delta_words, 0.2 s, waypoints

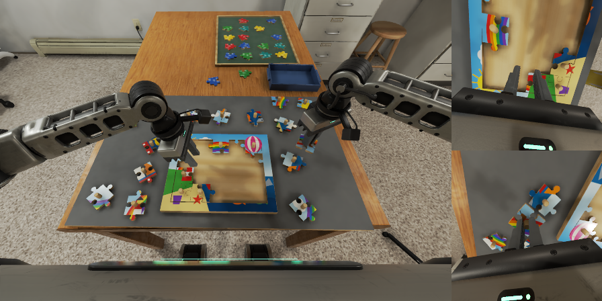R 244 435 316, 0 100 0, -91 0 -42, 10. L -90 443 262, 27 96 -3, -10 0 -100, 26. Base. Head 0 57. Camera 514, 0 84 54, 100 0 0

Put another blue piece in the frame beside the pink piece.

R left 27 near 7 ccw 21 close 10 L left 7 away 37 tipleft 3 B500500500
